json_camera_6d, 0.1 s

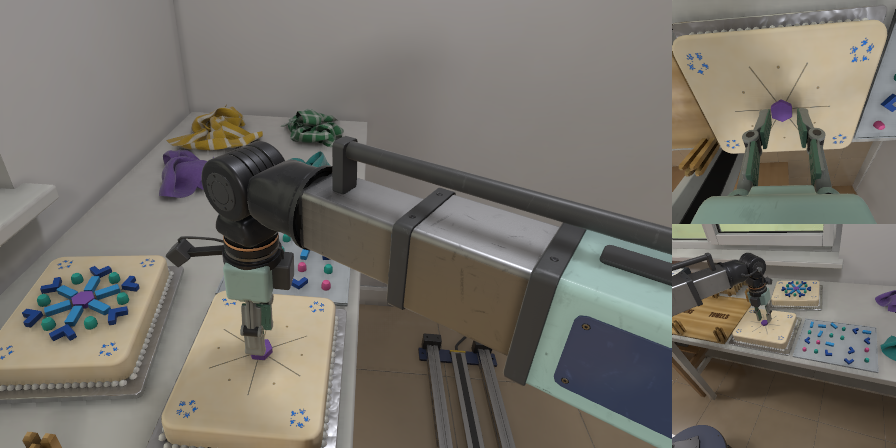R -103 145 607, -3 84 54, 10 -53 84, 34. Base. Camera 538, 3 -84 -54
{"arm": {"position": [-0.103, 0.145, 0.607], "rotation": [-0.994, -0.081, 0.068, 0.101, -0.534, 0.839], "gripper": 0.034}, "base": [0.000, 0.000, 0.000]}

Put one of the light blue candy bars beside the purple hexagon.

{"arm": {"position": [-0.109, 0.120, 0.622], "rotation": [-0.965, -0.167, 0.204, 0.262, -0.514, 0.817], "gripper": 0.020}, "base": [0.000, 0.000, 0.000]}
